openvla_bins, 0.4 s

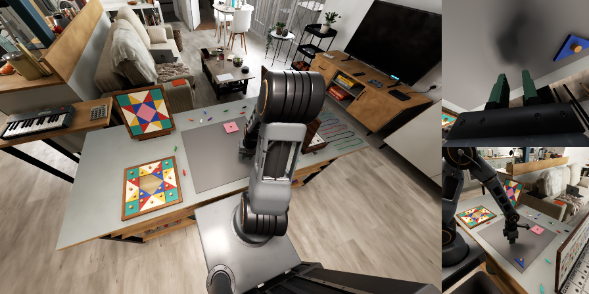R 136 45 771, -1 59 81, 100 8 -5, 26. Base. Camera 736, 0 -59 -81

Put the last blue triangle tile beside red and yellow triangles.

202 130 141 128 135 138 70 128 128 128
